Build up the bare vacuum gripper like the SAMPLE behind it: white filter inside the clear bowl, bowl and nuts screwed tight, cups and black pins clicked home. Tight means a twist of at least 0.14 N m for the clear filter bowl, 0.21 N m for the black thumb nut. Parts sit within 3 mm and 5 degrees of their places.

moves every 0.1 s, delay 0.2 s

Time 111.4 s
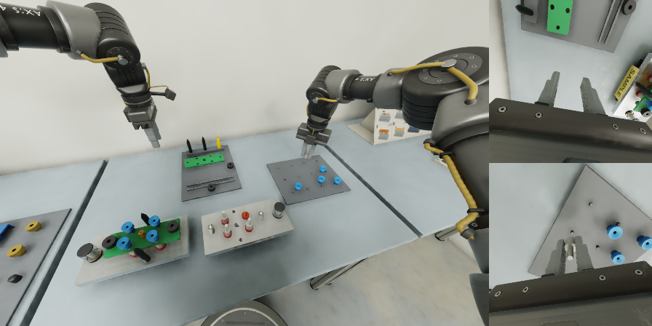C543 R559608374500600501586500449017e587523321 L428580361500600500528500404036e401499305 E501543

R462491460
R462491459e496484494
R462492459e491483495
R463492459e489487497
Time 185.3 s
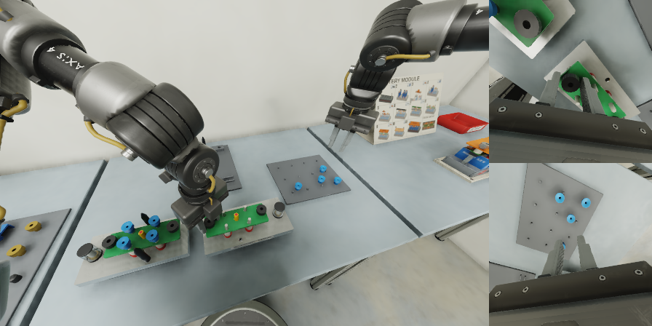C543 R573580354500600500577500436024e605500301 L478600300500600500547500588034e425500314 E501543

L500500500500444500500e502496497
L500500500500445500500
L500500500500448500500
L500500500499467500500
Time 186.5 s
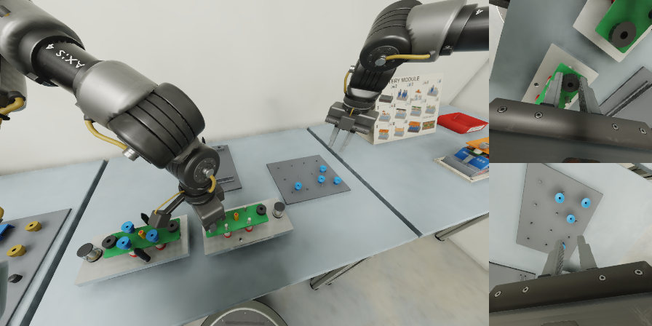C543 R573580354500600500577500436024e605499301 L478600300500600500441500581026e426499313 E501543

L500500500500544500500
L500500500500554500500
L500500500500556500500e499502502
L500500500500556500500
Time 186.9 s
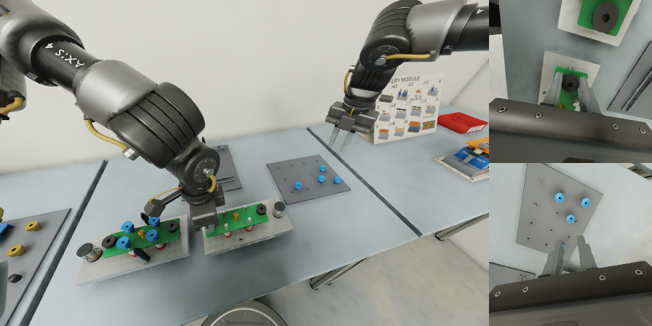C543 R573580354500600500577500436024e605499301 L478600300500600500500500600026e426500313 E501543

L500500500500556500500
L500500500500556500500e498502502
L500500500500556500500
L500500500500556500500
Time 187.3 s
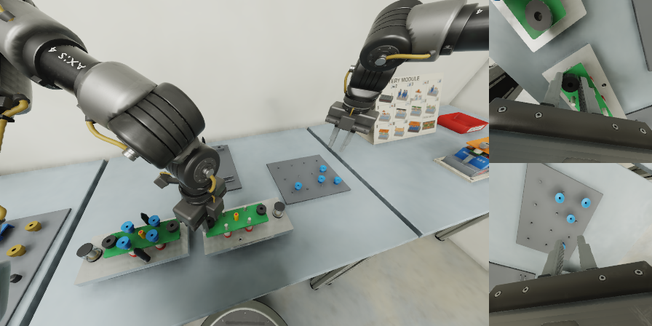C543 R573580354500600500577500436024e605499301 L478600300500600500566500575026e426501314 E501543

L500500500500556500500e498502501
L500500500500556500500
L500500500500556500500
L499500500499556500500e499503502
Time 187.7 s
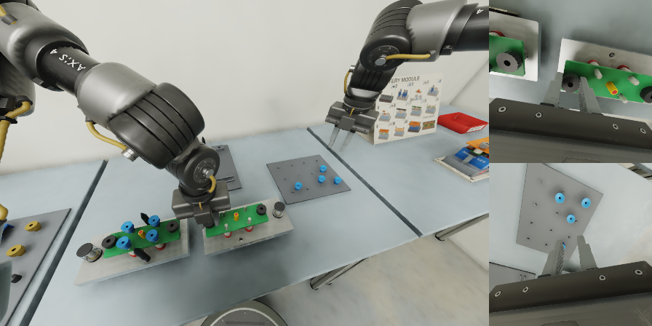C543 R573580354500600500577500436024e605499301 L478600300500600500600500503026e425502315 E501543

L499500500500556500500
L499500500500556500500
L499500500500556500500e499503501
L499500500500556500500
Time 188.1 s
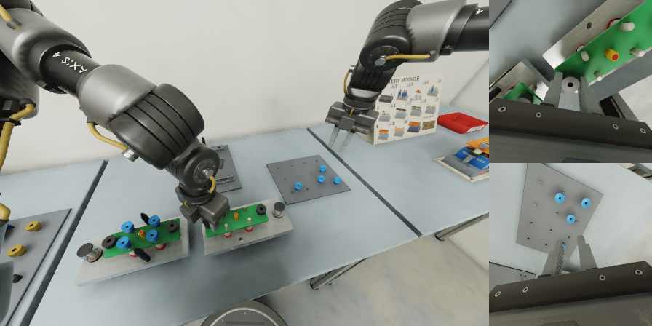C543 R573580354500600500577500436024e605499301 L478600300500600500563500422026e424504316 E501543

L499500500500556500500
L499500500500556500500e500502501
L499500500500557500500
L499500500500556500500
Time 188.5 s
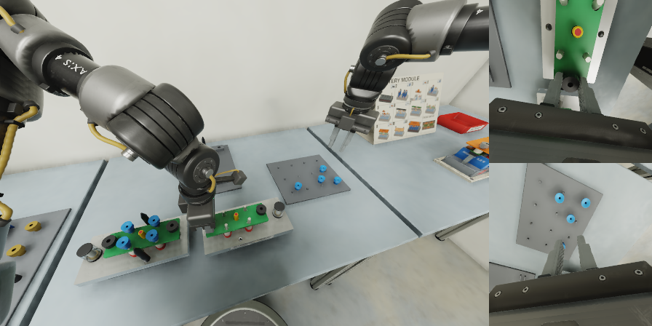C543 R573580354500600500577500436024e605499301 L478600300500600500495500400026e424505316 E501543

L499500500500556500500
L499500500500556500500e500501500
L499500500500556500500
L499500500500556500500
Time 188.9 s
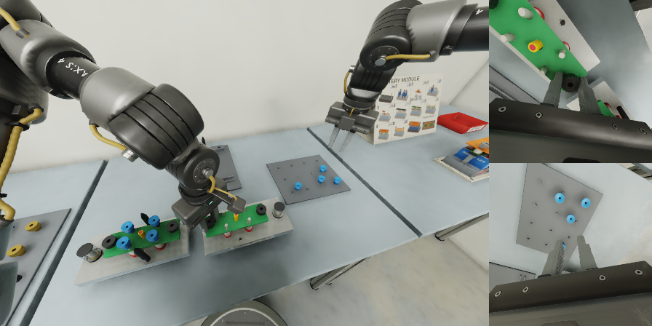C543 R573580354500600500577500436024e605499301 L478600300500600500424500436026e424506317 E501543

L499500500500556500500e500502501
L499500500500556500500
L499500500500552500500
L499500500500533500500
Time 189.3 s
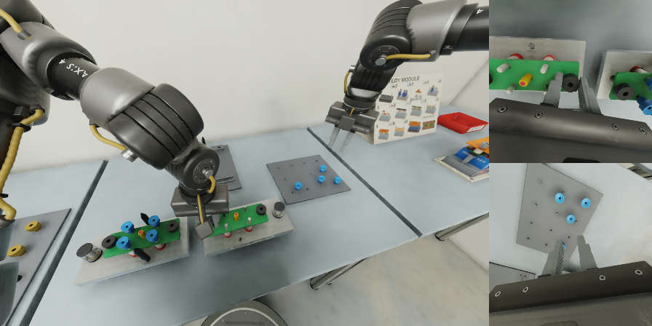C543 R573580354500600500577500436024e605499301 L478600300500600500402500521026e424507318 E501543

L500500500500513500500
hold
hold
L500500500500500500510
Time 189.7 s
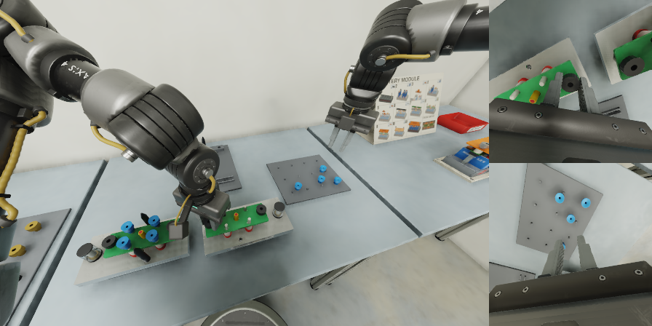C543 R573580354500600500577500436024e605499301 L478600300500600500409500541026e424508318 E501543

L500500500500500500508
hold
hold
L500500500500496500500
L500500500500477500500
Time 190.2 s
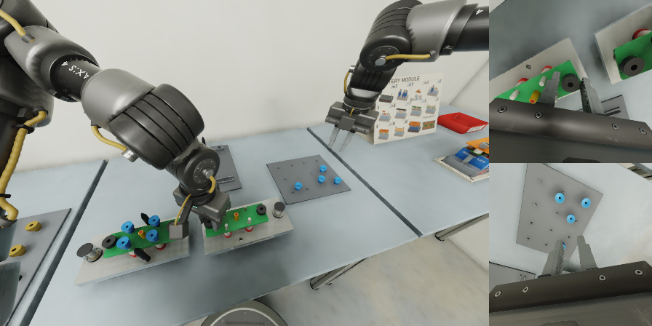C543 R573580354500600500577500436024e605499301 L478600300500600500408500540034e424508318 E501543

L500500500500457500500e501495497
L500500500500446500500
L499499500500444500500
L500499500500444500500
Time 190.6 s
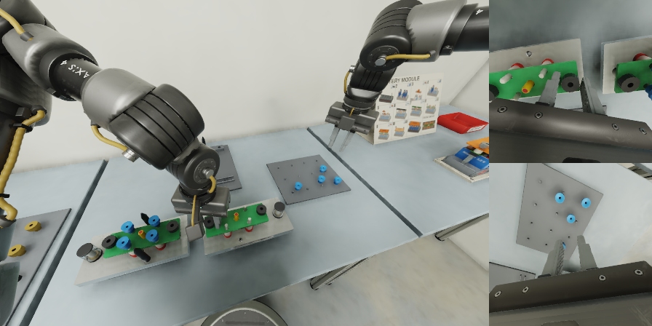C543 R573580354500600500577500436024e605499301 L478600300500600500402500480034e424507318 E501543

L500500500500443500500e501495498
L500500500500443500500
L500500499500444500500
L500500499500444500500
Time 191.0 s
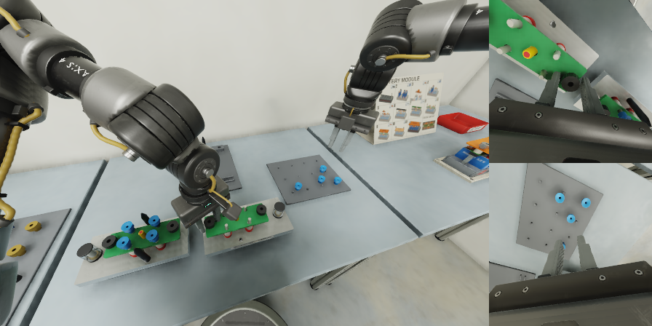C543 R573580354500600500577500436024e605500301 L478600301500600500440500420034e424506317 E501543

L500500500500444500500e501495497
L500500500500444500500
L500500500500444500500
L500500500500444500500
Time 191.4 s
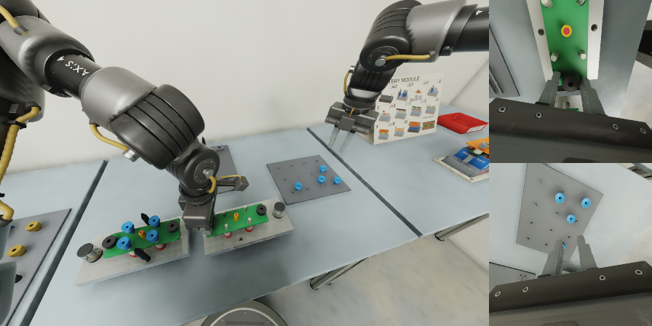C543 R573580354500600500577500436024e606500301 L479600300500600500518500402034e425505316 E501543

L499500500500444500500e501495496
L499500500500444500500
L500499499500444500500
L500499500500443501500
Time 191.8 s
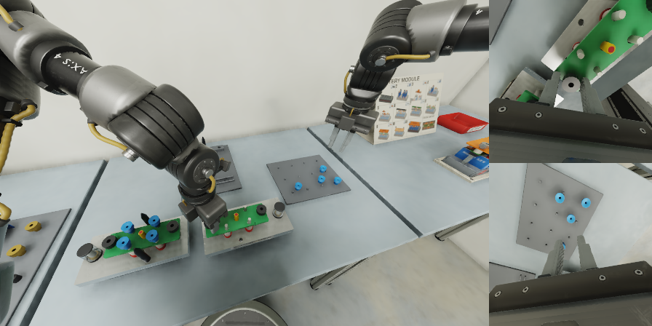C543 R573580354500600500577500436024e605499301 L478600300500600500584500446034e425503315 E501543

L500500500500444501500e503495497
L500500500500444500500
L500500500500444500500
L500500500500444500500
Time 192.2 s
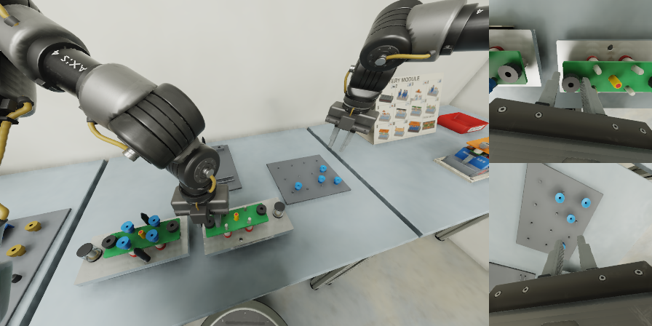C543 R573580354500600500577500436024e605499301 L478600300500600500594500535034e425502314 E501543

L500500500500444500500e502495498
L500500499500444500500
L500500499500443500500
L500500500500444500500
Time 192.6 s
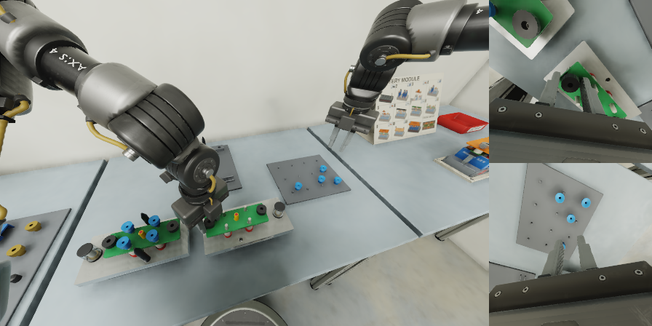C543 R573580354500600500577500436024e605499301 L478600300500600500538500593034e426501314 E501543

L500500500500445500500e501495496
L500500500500445500500
L500499500500448500500
L500499500500467500500
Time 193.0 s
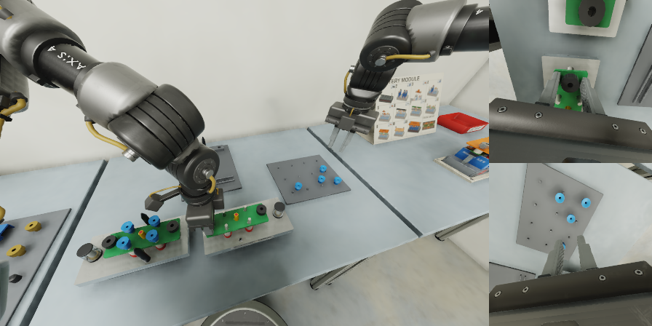C543 R573580354500600500577500436024e605499301 L478600300500600500468500595034e426499313 E501543

L500500500500487500500
hold
L500500500500500500466
hold
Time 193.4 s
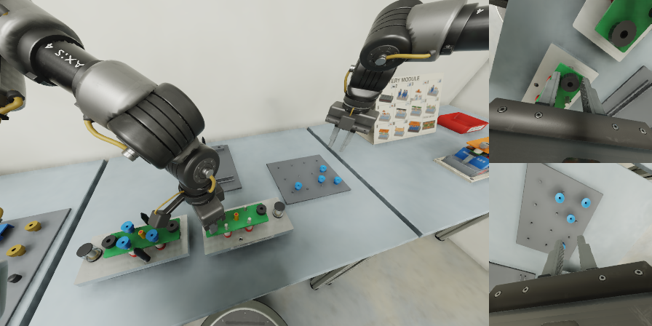C543 R573580354500600500577500436024e605499301 L478600300500600500441500581034e426499313 E501543

hold
hold
L499500500500504500500
L499500500500523500500
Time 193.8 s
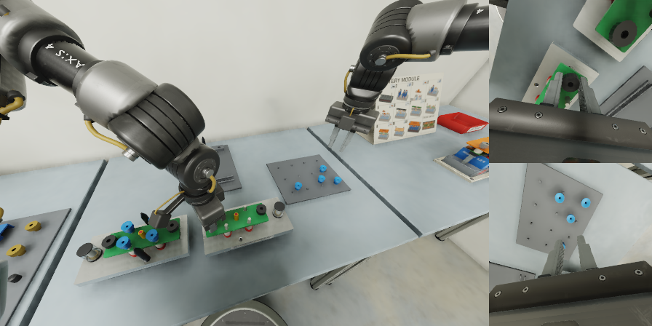C543 R573580354500600500577500436024e605499301 L478600300500600500441500581026e426499313 E501543

L499500500500543500500e500501501
L499500500500554500500
L499500500500557500500
L499500500500556500500e500502500
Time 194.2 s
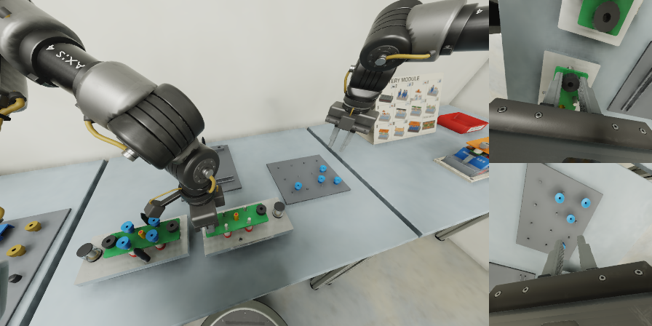C543 R573580354500600500577500436024e605499301 L478600300500600500490500600026e426500313 E501543

L499500500500555500500
L499500500500556500500
L499500500500556500500
L499500500500556500500e501502501
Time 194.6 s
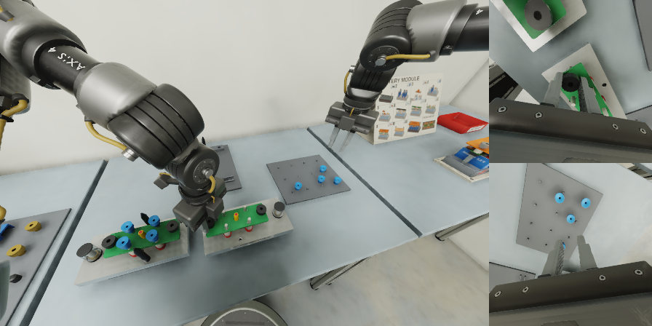C543 R573580354500600500577500436024e605499301 L478600300500600500566500575026e425501314 E501543

L499500500500557500500
L499500500500557500500
L499500500500556500500e500502501
L499500500500556500500
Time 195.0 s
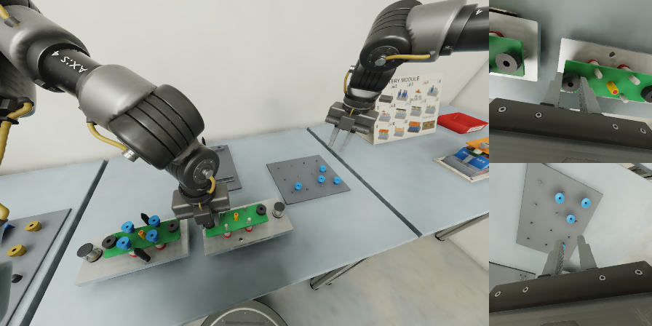C543 R573580354500600500577500436024e605500301 L478600300500600500600500502026e425503315 E501543

L499500500500556500500
L499500500500556500500
L499500500500556500500e500502500
L500500500500556500500
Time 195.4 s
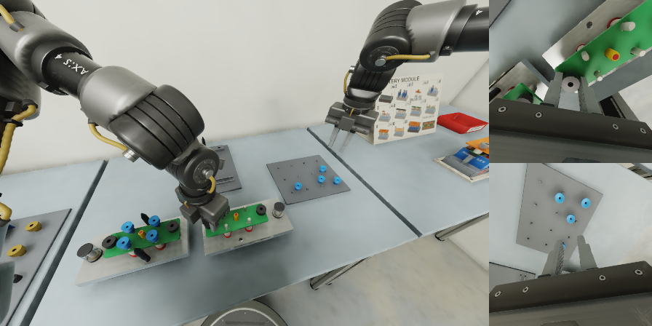C543 R573580354500600500577500436024e605500301 L478600300500600500570500429026e424505316 E501543

L500500500500556500500
L500500500500556500500e500502501
L500500500500557500500
L500500500500556500500
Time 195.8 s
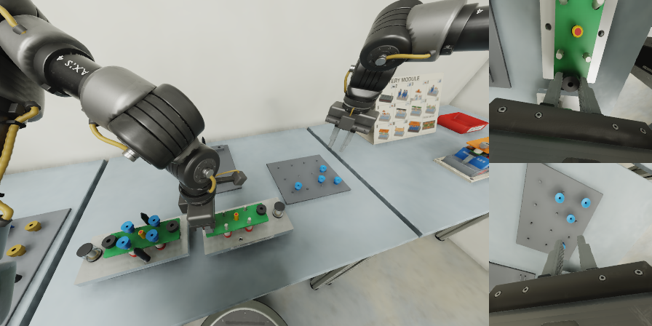C543 R573580354500600500577500436024e605499301 L478600300500600500495500400026e425505316 E501543

L500500500500556500500e500502502
L500500500500556500500
L500500500500557500500
L499500500500557500500e499503501
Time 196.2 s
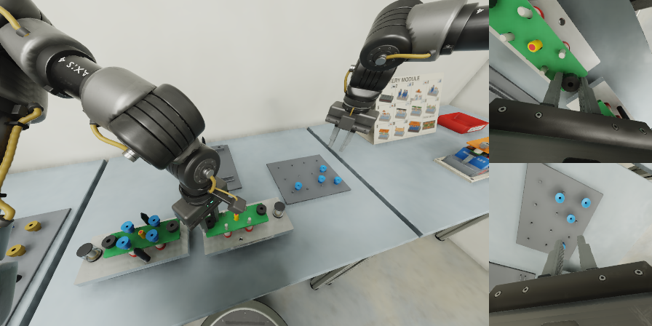C543 R573580354500600500577500436024e605499301 L478600300500600500424500435026e425506317 E501543

L499500500500556500500
L499500500500556500500
L499500500500553500500e500502501
L499500500500533500500
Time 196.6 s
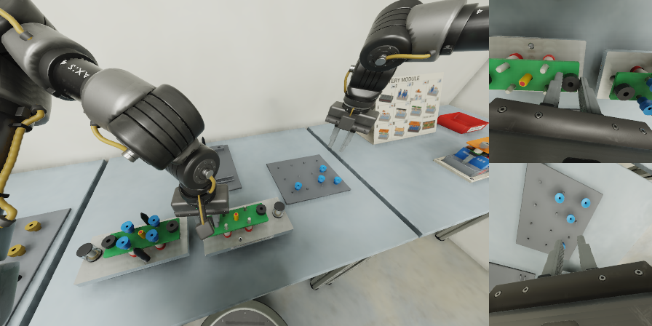C543 R573580354500600500577500436024e605499301 L478600300500600500401500512026e424508318 E501543

L499500500500513500500
hold
hold
L499500500500500500510
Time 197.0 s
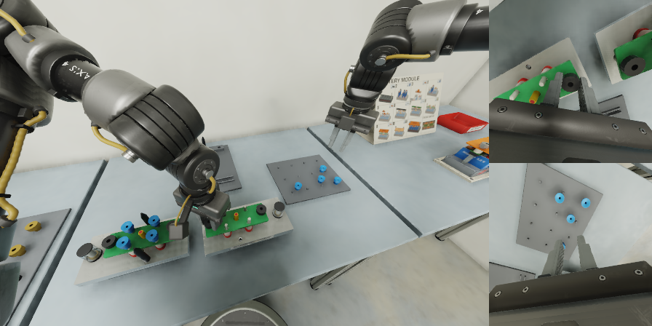C543 R573580354500600500577500436024e605499301 L478600300500600500409500541026e424508318 E501543

L499500500500500500507
hold
hold
L501500500500496500500
L501500500500477500500
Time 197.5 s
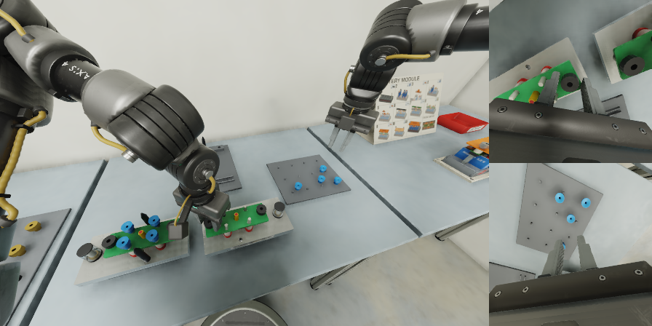C543 R573580354500600500577500436024e606499301 L478600300500600500409500541033e424508318 E501543

L500500499500456500500
L499500499500446500500e500496498
L500500500500444500500
L500500500500444500500
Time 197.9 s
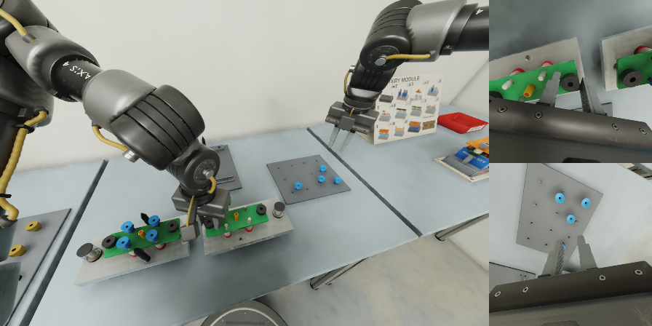C543 R573580354500600500577500436024e605499301 L478600300500600500400500500033e424508318 E501543

L500500500500443500500e500496498
L500500500500444500500
L500499500500444500500
L500500499500445500500e500496497
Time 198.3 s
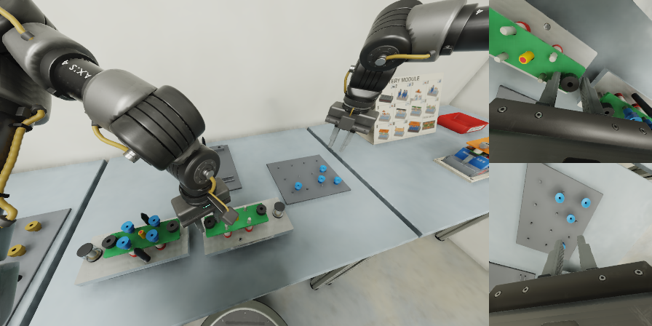C543 R573580354500600500577500436024e605499301 L478601300499600500441500420033e425506317 E501543

L500500500501444500500
L500500500501443500500
L500499500500444500500
L500500500500444500500e500496499
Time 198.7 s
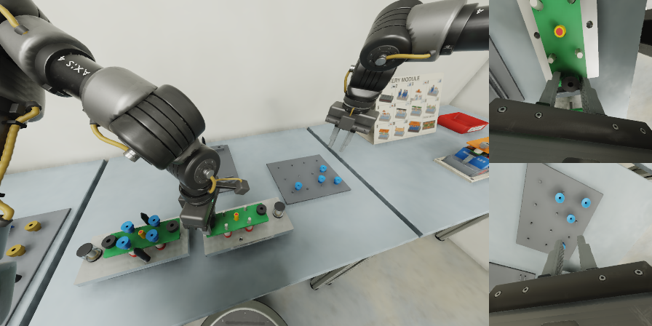C543 R573580354500600500577500436024e605499301 L478600300499600500508500400033e425505316 E501543

L500500500500444500500
L500500500500444500500
L500500499500444500500e500496497
L500500499500445500500
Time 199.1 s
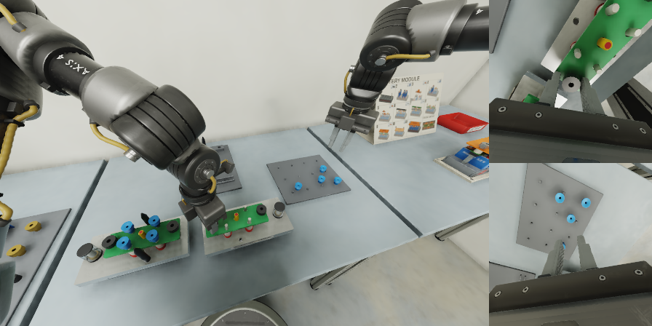C543 R573580354500600500577500436024e605499301 L478601300500600500579500438033e425504316 E501543

L500499500501444500500
L500499500500443500500e501495497
L500500500500444500500
L500500500500444500500
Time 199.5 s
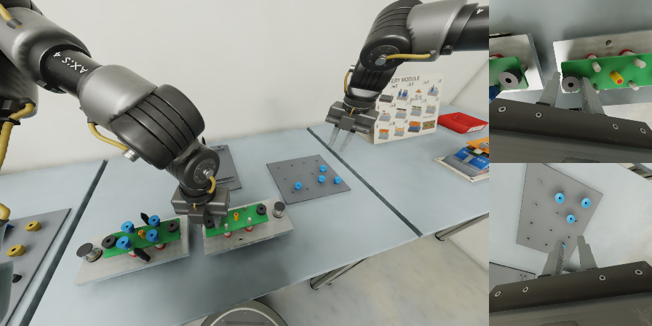C543 R573580354500600500577500436024e605499301 L478600300500600500599500515033e425502315 E501543

L500500500500444500500
L500500500500444500500e501496497
L500500500500444500500
L500500500500443500500
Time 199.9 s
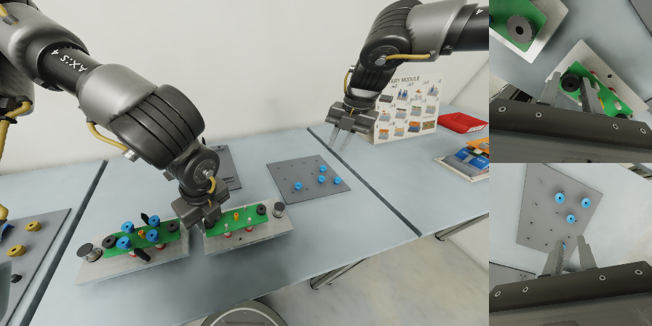C543 R573580354500600500577500436024e605499301 L478600300500600500556500583033e426501314 E501543

L500500500500443500500e501496498
L500500500500444500500
L500499500500448500500
L500500499500467500500
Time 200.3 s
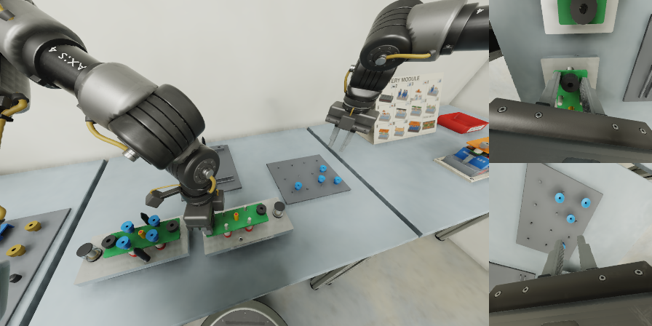C543 R573580354500600500577500436024e605499301 L478600301500600500477500597033e426499313 E501543

L500500499500487500500
hold
L500500500500500500466
hold
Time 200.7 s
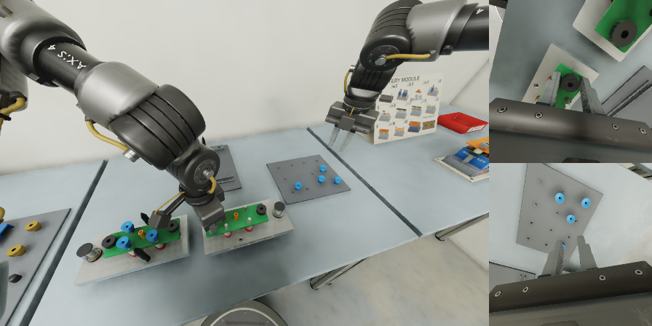C543 R573580354500600500577500436024e605499301 L478600300500600500441500581033e426499313 E501543

hold
hold
hold
hold
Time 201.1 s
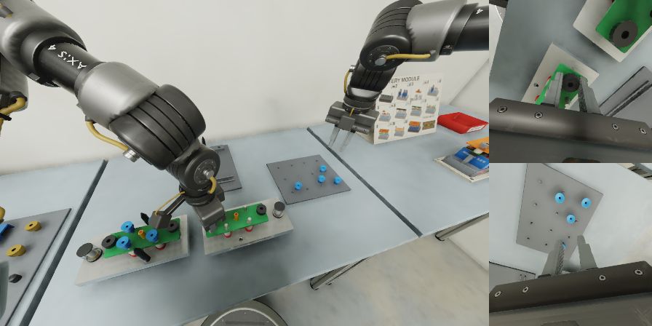C543 R573580354500600500577500436024e605499301 L478600300500600500441500581025e426499313 E501543

L499500500500504500500
L499500500500523500500e499499500
L499500500500544500500
L499500500500554500500
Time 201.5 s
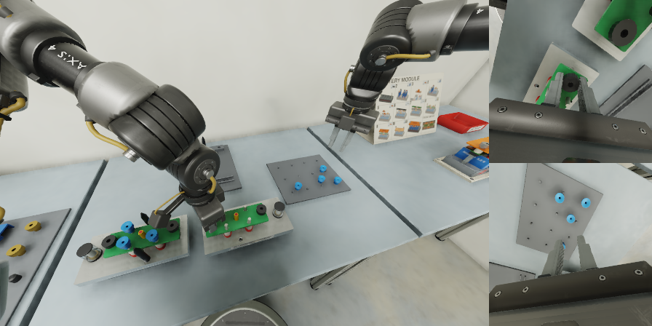C543 R573580354500600500577500436024e605499301 L478600300500600500453500588025e426499313 E501543

L499500500500555500500e499503501
L499500500500556500500
L499500500500556500500
L499500500500557500500e500502501
